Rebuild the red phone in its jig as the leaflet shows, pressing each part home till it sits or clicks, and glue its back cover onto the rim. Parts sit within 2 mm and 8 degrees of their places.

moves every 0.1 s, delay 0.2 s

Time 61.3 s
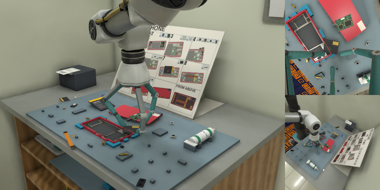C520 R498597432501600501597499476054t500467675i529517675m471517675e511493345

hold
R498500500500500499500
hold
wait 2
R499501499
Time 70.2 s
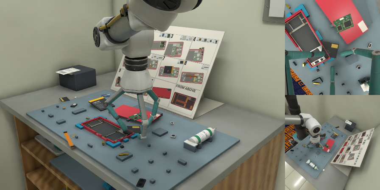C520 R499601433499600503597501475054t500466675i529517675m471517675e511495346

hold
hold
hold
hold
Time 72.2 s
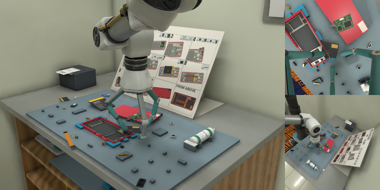C520 R499601434499600503597501475054t500467675i529517675m471517675e511495346

hold
hold
hold
hold
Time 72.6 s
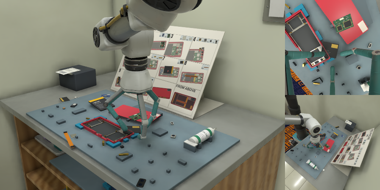C520 R498601434499600503597501475054t500467674i529517675m471517675e511495346

Rt500497504
Rt500496505
hold
hold
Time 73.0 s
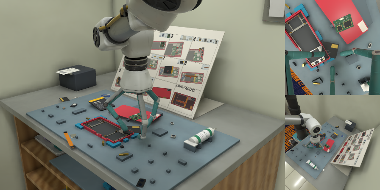C520 R499602434500600503597501475054t500467674i529517675m471517675e511495346

hold
hold
Rt500497504
hold
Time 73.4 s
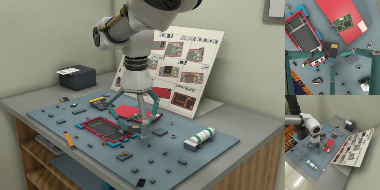C520 R499601434499600503597501475054t500467675i529517675m471517675e511495346

hold
hold
hold
hold
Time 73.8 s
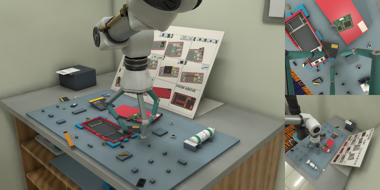C520 R498601434499600503597501475054t500467675i529517675m471517675e511495346

hold
hold
hold
hold
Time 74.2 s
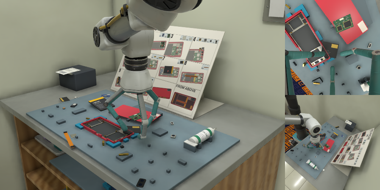C520 R498601434499600503597502475054t500467675i529517675m471517675e511495346

hold
hold
hold
Rt500497504
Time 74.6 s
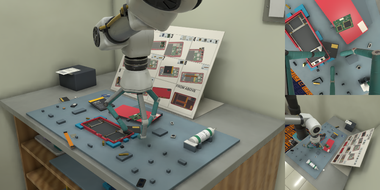C520 R498601434499600503597502475054t500467675i529517675m471517675e511495346

hold
hold
hold
hold
